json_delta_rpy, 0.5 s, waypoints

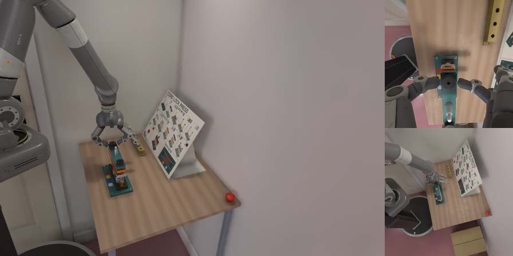R 421 -95 921, 3 -2 -100, 83 -56 3, 37, tips 0 -31 157, 30 107 170, 0 29 159, -30 107 170. Base. Camera -228 -884 1543, 77 45 -46, 54 -84 9

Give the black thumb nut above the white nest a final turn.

{"arm": {"position": {"x": -4.6, "y": -6.7, "z": 27.9}, "rotation": {"roll": 0.0, "pitch": 0.0, "yaw": 1.9}, "grip": 0.26, "thumb": {"thumb_x": 0.0, "thumb_y": -1.4, "thumb_z": 0.3}, "index": {"index_x": 0.0, "index_y": 16.9, "index_z": -12.1}, "middle": {"middle_x": 0.0, "middle_y": 2.2, "middle_z": 0.8}, "ring": {"ring_x": 0.0, "ring_y": 16.9, "ring_z": -13.0}}, "base": {"forward": -0.1, "left": 0.0, "turn_left": 0.0}}
